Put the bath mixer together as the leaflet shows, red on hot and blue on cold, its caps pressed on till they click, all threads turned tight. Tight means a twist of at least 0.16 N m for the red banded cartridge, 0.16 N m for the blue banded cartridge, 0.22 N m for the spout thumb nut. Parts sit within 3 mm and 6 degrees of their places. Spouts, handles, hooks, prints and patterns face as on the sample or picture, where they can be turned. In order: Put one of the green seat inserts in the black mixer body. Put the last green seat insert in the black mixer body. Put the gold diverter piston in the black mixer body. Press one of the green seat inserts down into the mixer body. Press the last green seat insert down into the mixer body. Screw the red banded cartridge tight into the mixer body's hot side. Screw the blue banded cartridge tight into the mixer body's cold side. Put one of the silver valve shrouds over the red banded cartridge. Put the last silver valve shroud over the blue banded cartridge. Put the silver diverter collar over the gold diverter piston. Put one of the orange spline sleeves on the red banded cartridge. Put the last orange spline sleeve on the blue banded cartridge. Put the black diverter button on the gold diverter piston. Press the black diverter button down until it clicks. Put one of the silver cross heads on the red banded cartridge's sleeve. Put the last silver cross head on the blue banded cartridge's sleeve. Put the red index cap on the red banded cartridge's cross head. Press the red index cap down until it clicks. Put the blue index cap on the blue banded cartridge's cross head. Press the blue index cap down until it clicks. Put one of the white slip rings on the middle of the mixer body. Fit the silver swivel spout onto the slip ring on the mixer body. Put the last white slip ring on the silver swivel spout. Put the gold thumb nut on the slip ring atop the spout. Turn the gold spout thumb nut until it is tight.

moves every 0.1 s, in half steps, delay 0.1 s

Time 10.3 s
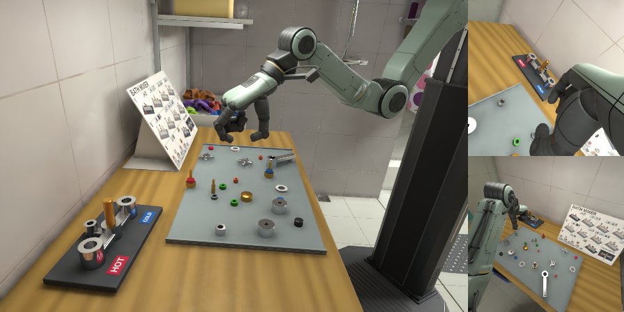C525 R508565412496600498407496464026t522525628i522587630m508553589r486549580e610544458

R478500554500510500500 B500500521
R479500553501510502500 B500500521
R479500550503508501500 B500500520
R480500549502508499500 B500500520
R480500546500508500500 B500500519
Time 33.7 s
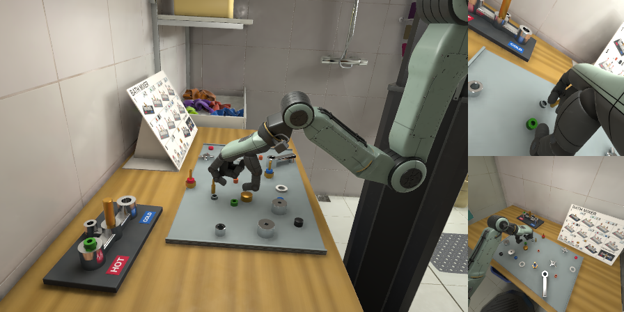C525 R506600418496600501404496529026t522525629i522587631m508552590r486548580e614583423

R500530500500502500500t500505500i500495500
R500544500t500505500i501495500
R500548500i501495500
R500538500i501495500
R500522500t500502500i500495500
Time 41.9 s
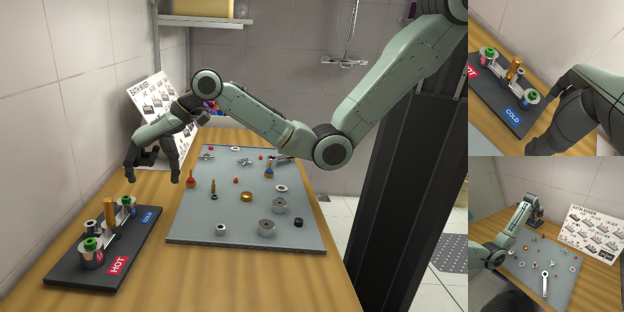C525 R456588408496600495402495483056t520502649i520601650m508552589r486548580e565569422

R547494534502496496500t500508500i500489500
R547496532502496498500t500510500i500489500
R547496532502496498500t499511500i500490500
R549494530502496498500t500511500i500495500
R549494532502496498500t500511500i500497500
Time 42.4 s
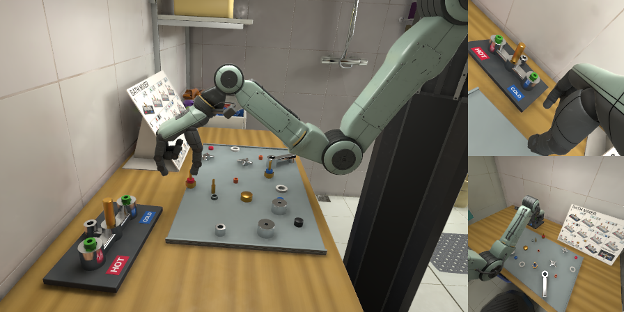C525 R469587417497600497402497479035t520514649i520584650m508552589r486548580e574574426

R547496532502496498500t500511500
R547496532502496496500t500511500
R547498530502496496500t500502499i500495499
R547500530502496498500t500499500i500499500
R545506528502494498500t500501500
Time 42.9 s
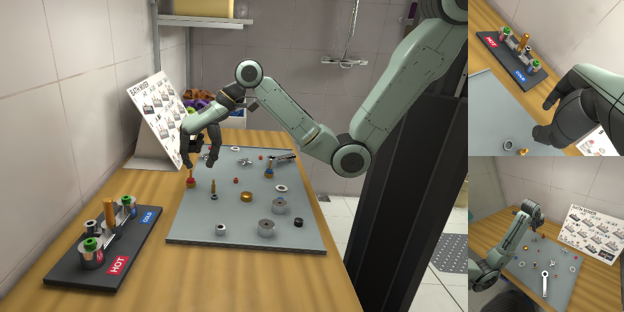C525 R481586425499600498403498476019t519529649i520581650m508552589r486548580e582577428

R536512525t500504500i500498500
R521518514502498498500t501511498i501490498m500500497r500500497
R509520505t500502500i500501500m499500500r501500500
R502514502m500500501r500500501
Rm500500502
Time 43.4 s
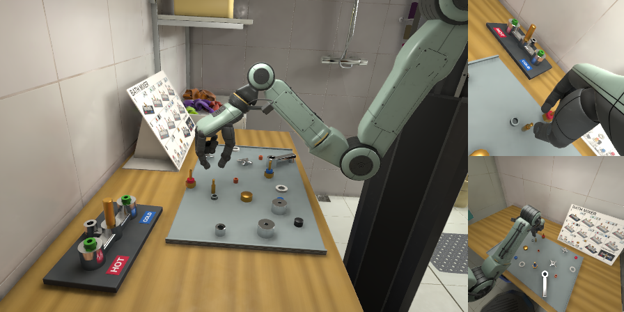C525 R491589431500600499404499472010t520534648i521574649m508553588r486549578e589579429

hold
hold
R498518500t500504500i500497500
R498538500t500505500i500495500
R500548500t500505500
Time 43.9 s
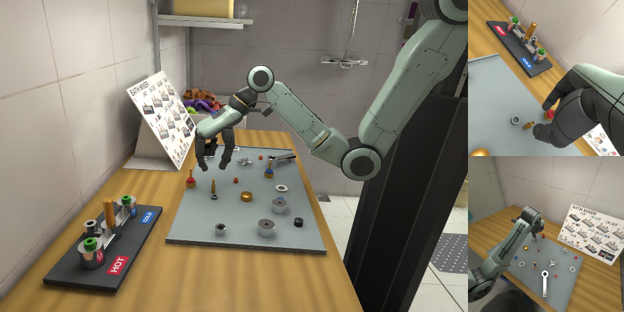C525 R491591431500600500404500472015t520532649i520580650m508553590r486549580e589580429

R500546502t500504500i501495500
R502532502t500504500i501495500
R500516500t500504500i501495500
Rt500504500i500495500
R500502498t500504500i500495500
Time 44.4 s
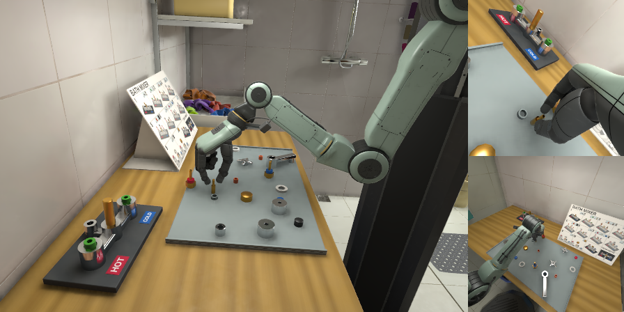C525 R491601431500600500404500472004t520539649i522572650m508553590r486549580e594581428

Rt499504500i500495500
Rt500504500i501495500
Rt500504500i501495500
Rt500502499i500497499
Rt501506498i501494497m500500498r500500498
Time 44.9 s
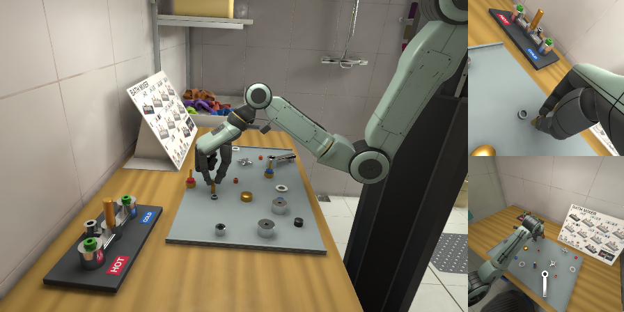C525 R490601431500600500404500472000t519543649i522567651m508553590r486549580e594581428

Rt501510496i501491496m500499496r500500496
R500498500
R498484498t501510497i501490497m500500496r500500496
R491468493i502490497m500500496r500500497
R472462477502496500500m500500496r500500497
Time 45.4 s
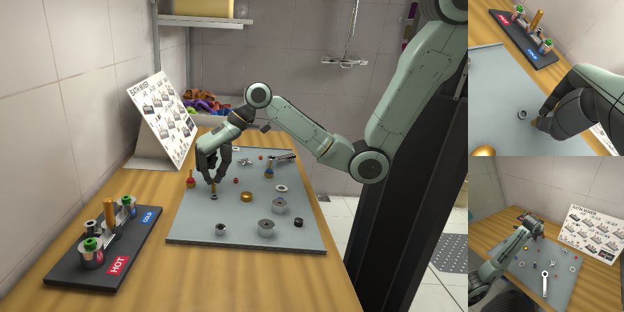C525 R490600431500600500404500472000t519545648i522566650m508552585r486549576e593581428

R448462459502492500500m500500496r500501497
R430466442500490500500
R422470435498490500500t502509497m500500496r500501497
R417472433500490500500
R417472431500490500500m500501497r500501497
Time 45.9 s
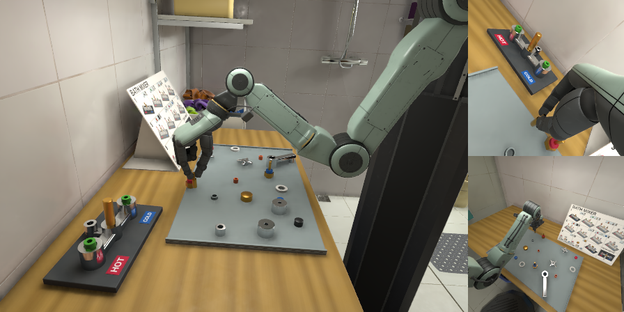C525 R476591419500600500406501466000t519545648i523565650m508552580r486550571e577575427

R417474431498490502500
R417474431498492502500
R417472431500492502500m500501499r500501499
R417472433500490502500
R417474433498490502500
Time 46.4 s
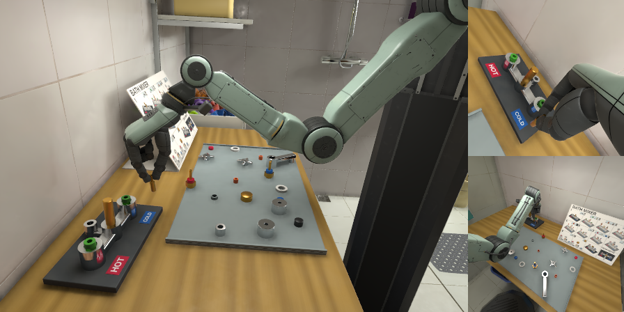C525 R455584402501600500409501459000t519545648i523565650m508553577r486551568e555563421

R417476433498492502500
R424488439500492504500
R432502444500492504500
R448524457498492502500
R468546475498492502500
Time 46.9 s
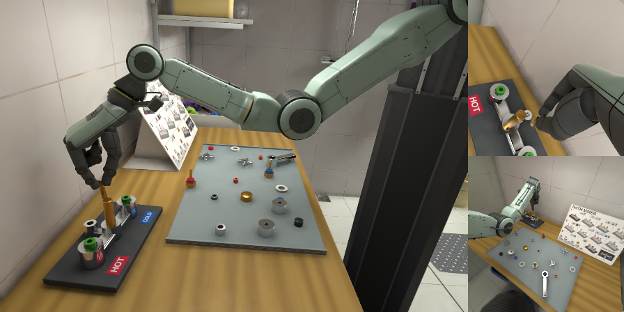C525 R432580383501600501413501450000t519545648i523565650m508554576r486551568e537545413

R485556489498494504500
R496544498498496504500
R500526502500498502500
hold
hold
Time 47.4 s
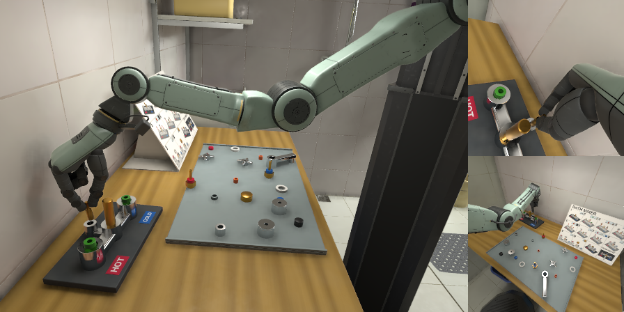C525 R427590379500600500416500445000t519545648i523565650m508554576r486551568e534541412

hold
R500504502494500503500
R498508502492500503500t503509498
R498510502494500501500
R498508500
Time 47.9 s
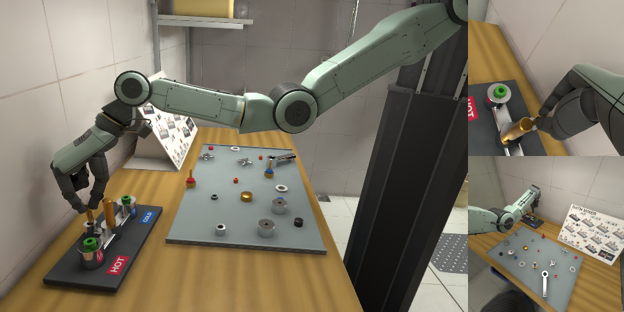C525 R427591379499600497416498445000t520544648i523565650m508554576r486551568e535542413

R500508500
R502506500
hold
R500502500
hold
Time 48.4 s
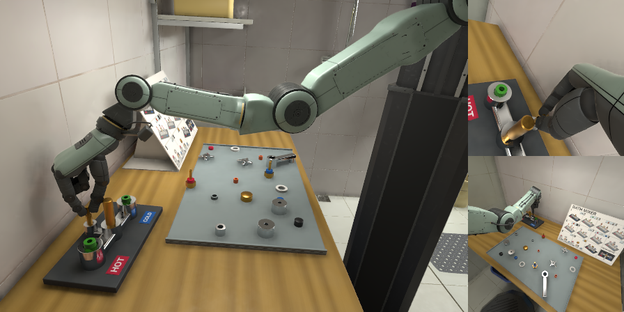C525 R427593379499600496416497445000t520544649i523565650m508554576r486551568e535543413

R500502500
hold
R502508500
R502516500
R500520500
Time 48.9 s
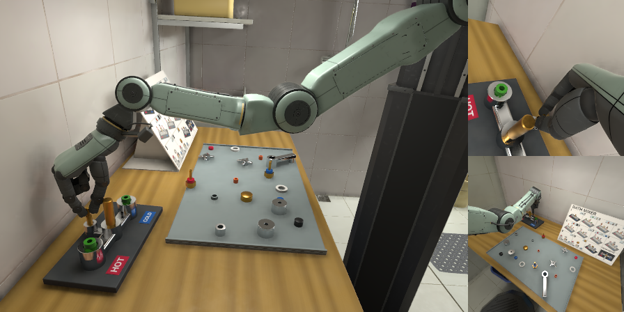C525 R427594379499600496416497446000t520544649i523565650m508554576r486551568e535543413

R500520500
R500514500
hold
R502504500
R500500500
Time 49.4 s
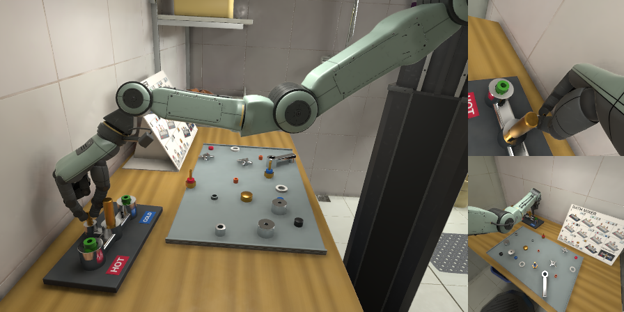C525 R427596379499600496416497446000t520544649i523565650m508554576r486551568e535543413

hold
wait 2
R500506500
R502512500
hold
hold
